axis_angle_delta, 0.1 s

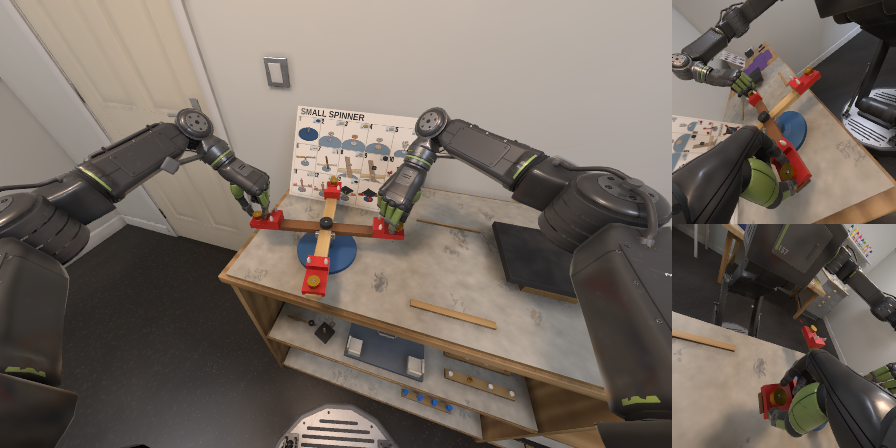R 508 -124 133, 0 0 -100, -78 63 0, 20, tips 15 22 125, 15 71 126, 6 43 74, -10 40 66, -21 39 59. L 528 229 134, 0 -1 -100, 19 98 -1, 10, tips 15 -29 124, 16 -63 125, 7 -45 63, -10 -42 56, -22 -42 51. Base. Head 3 44. Camera 106 6 510, 72 4 -69, 5 -100 0

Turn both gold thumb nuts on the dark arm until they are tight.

right position: 0.2 -0.2 0.0; rotation: -0.57 0.10 -0.81 0.1; gripper: 1.2; thumb: 0.0 0.6 0.0; index: 0.0 -0.6 0.0; middle: 0.0 0.0 0.0; ring: 0.0 0.1 -0.1; little: 0.0 0.0 0.0
left position: 0.0 0.0 0.0; rotation: 0.48 0.02 0.88 0.6; gripper: 0.0; thumb: 0.0 -0.3 -0.1; index: 0.1 0.4 -0.1; middle: 0.0 0.0 0.0; ring: 0.0 0.0 0.0; little: 0.1 0.1 0.0
base: 0.0 0.0 0.0
